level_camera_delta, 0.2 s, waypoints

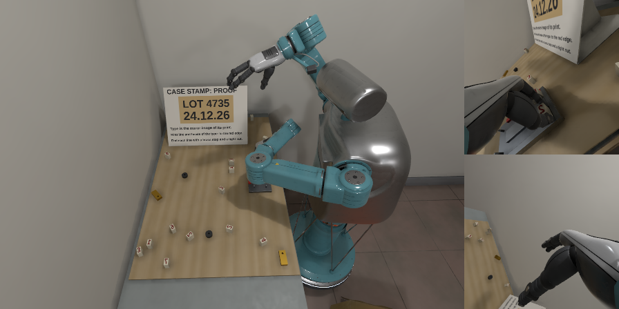R 43 402 685, -41 89 20, -86 -30 -42, 96, tips 15 -12 123, 21 106 124, 4 106 125. L 135 879 828, 1 100 1, 100 -1 1, 10, tips 15 -29 125, 15 -65 125, 7 -44 66. Base. Camera 925, -1 72 70, 100 1 0

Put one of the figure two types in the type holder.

R500500500500501499500 L500501500500500500505t499503500i500496500m500501500 B500500500
